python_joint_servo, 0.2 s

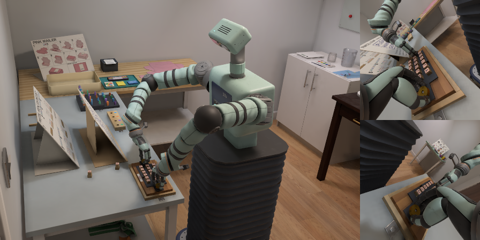R joints 62 52 -72 99 118 -61 -41, 422 -94 45, 1 0 -100, -24 97 -1, 18, tips 11 23 104, 20 55 105, 5 53 104. L joints 105 48 -134 109 73 5 12, 417 102 44, -1 -1 -100, -21 98 -1, 18, tips 11 -21 104, 20 -52 105, 5 -53 105. Torso joints 249. Base. Camera 848 1286 970, -36 -82 -44, -93 37 5
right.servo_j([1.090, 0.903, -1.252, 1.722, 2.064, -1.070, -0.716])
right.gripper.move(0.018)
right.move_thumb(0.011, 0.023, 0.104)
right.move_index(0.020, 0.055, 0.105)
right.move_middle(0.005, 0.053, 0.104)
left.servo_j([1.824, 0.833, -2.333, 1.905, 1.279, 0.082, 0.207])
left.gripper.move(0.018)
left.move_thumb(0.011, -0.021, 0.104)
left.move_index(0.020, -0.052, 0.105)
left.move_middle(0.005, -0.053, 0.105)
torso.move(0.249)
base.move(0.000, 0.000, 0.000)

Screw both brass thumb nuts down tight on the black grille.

right.servo_j([1.086, 0.960, -1.292, 1.836, 1.800, -0.870, -0.370])
right.gripper.move(0.003)
right.move_thumb(0.014, 0.039, 0.099)
right.move_index(0.019, 0.048, 0.103)
right.move_middle(0.005, 0.050, 0.103)
left.servo_j([1.971, 0.638, -2.572, 1.785, 0.785, 0.451, 0.450])
left.gripper.move(0.003)
left.move_thumb(0.014, -0.037, 0.100)
left.move_index(0.019, -0.046, 0.103)
left.move_middle(0.005, -0.047, 0.102)
torso.move(0.248)
